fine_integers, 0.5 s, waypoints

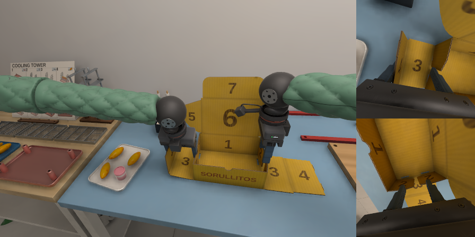R 776 -234 888, 2 0 -100, 100 8 2, 53. L 756 27 850, 26 0 -97, 6 -100 2, 79. Camera 304 -144 1310, 78 30 -55, 30 -95 -9
77578,-23420,88807,21228,22933,215,5331,75579,2717,85031,30998,996,4092,7880

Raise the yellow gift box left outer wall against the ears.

77368,-23567,87207,21411,23096,-69,5549,75826,-1485,91031,29432,748,2758,8887
